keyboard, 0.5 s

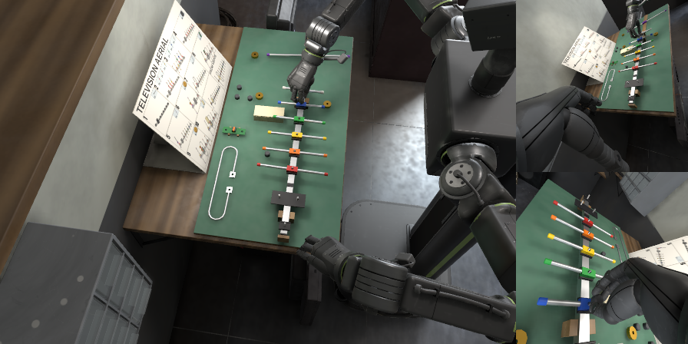R 108 1034 851, 0 100 0, -63 0 -78, 8, tips 13 28 104, 20 48 105, 5 50 105, -8 36 47, -18 35 43. L 118 820 267, 0 100 0, 58 0 -82, 81, tips 13 10 103, 18 -89 104, 3 -90 105, -11 -90 102, -24 -88 86. Base. Camera 1122, -2 87 50, 100 2 0

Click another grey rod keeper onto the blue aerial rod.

R> d1 f9 x8
